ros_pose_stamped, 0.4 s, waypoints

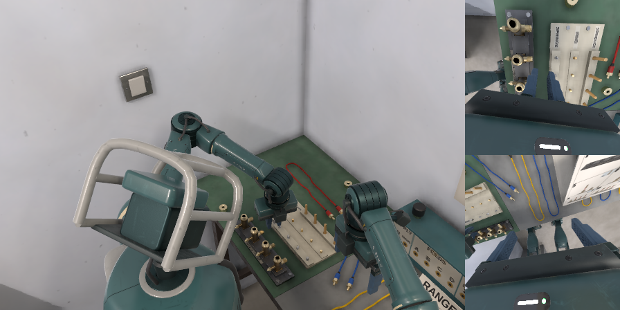R 413 -51 267, 0 0 -100, 0 -100 0, 110. L 383 284 88, 2 22 -98, 99 -12 -1, 20. Base. Camera -5 -517 1096, 26 73 -64, 92 -39 -8
right_pose: {position: {x: 0.4131, y: -0.0509, z: 0.2673}, orientation: {x: -1.000, y: 0.000, z: 0.000, w: 0.001}}
right_gripper: {position: 0.1100}
left_pose: {position: {x: 0.3826, y: 0.2842, z: 0.0881}, orientation: {x: -0.743, y: -0.661, z: -0.080, w: 0.075}}
left_gripper: {position: 0.0198}
base: {forward: 0.0000, left: 0.0000, turn_left: 0.000}

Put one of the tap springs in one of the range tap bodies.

right_pose: {position: {x: 0.4133, y: -0.0510, z: 0.2673}, orientation: {x: -1.000, y: 0.000, z: 0.000, w: 0.000}}
left_pose: {position: {x: 0.4154, y: 0.3135, z: 0.0625}, orientation: {x: -0.865, y: -0.502, z: -0.012, w: 0.005}}
